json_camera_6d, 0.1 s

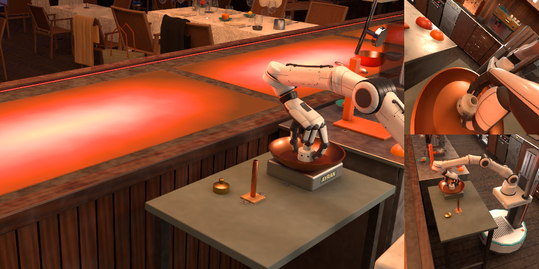R 373 57 2001, -4 93 35, 81 24 -54, 59, tips 21 24 177, 35 104 178, 10 105 178, -15 60 80, -31 59 73. Base. Camera 1673, 3 -93 -36
{"arm": {"position": [0.373, 0.057, 2.001], "rotation": [0.587, -0.264, 0.765, 0.808, 0.239, -0.538], "gripper": 0.059, "thumb": [0.021, 0.024, 0.177], "index": [0.035, 0.104, 0.178], "middle": [0.010, 0.105, 0.178], "ring": [-0.015, 0.060, 0.080], "little": [-0.031, 0.059, 0.073]}, "base": [0.000, 0.000, 0.000]}

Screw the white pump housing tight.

{"arm": {"position": [0.374, 0.057, 2.001], "rotation": [0.586, -0.265, 0.766, 0.809, 0.238, -0.537], "gripper": 0.062, "thumb": [0.022, 0.025, 0.177], "index": [0.034, 0.108, 0.178], "middle": [0.010, 0.108, 0.178], "ring": [-0.015, 0.058, 0.085], "little": [-0.031, 0.058, 0.079]}, "base": [0.000, 0.000, -0.001]}
